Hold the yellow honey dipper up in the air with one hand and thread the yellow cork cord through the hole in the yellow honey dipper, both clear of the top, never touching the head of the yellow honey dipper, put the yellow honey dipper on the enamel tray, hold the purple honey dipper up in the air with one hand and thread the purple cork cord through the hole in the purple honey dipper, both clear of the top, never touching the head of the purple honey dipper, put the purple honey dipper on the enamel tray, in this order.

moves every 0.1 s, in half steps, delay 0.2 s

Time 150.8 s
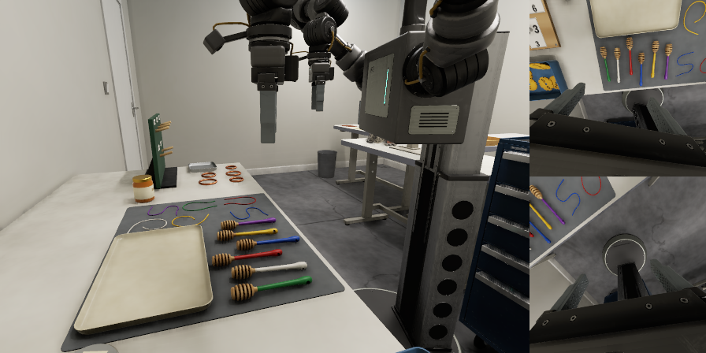C516 R542514471500600500505500600110e533429531 L504519364500600500505500600110e561428345

hold
R500496500 L500496500
R500486500e500486500 L500484500e500486500
R500470500e500470500 L500470500e500470500
R500456500e500458500 L501456502e500458500
R503446501e503450503 L503448501e503452503
R501446502e503450503 L500446500e503452503
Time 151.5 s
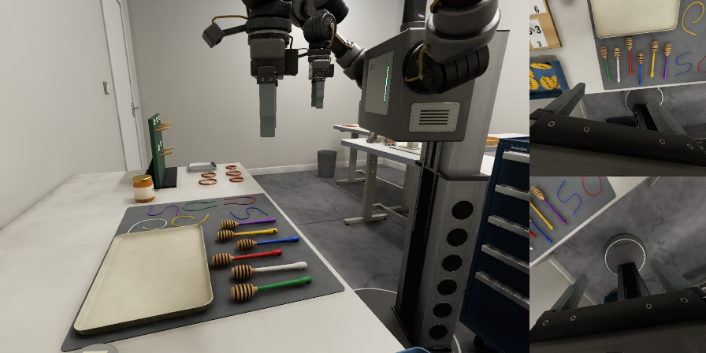C516 R542510471500600500505500600110e534424531 L504515364500600500505500600110e561423345

R501454502e500456500 L500454500e501456502
R500458500e499458498 L500458500e500458500
R500460500e499458498 L500460500e500458500
R500460500e500458500 L500458500e500458500
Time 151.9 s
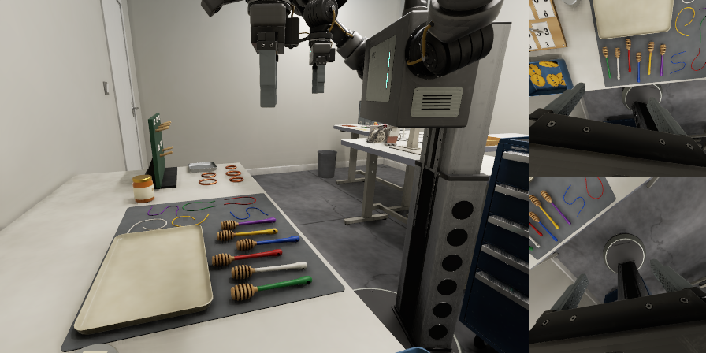C516 R542499471500600500505500600110e534414532 L504505364500600500505500600110e562413346

R502460499e500458500 L501458502e500458500
R503458501e500458500 L501458502e500460500
R501458502e500458500 L500460500e499458498
R498458501e498458501 L500458500e499458498
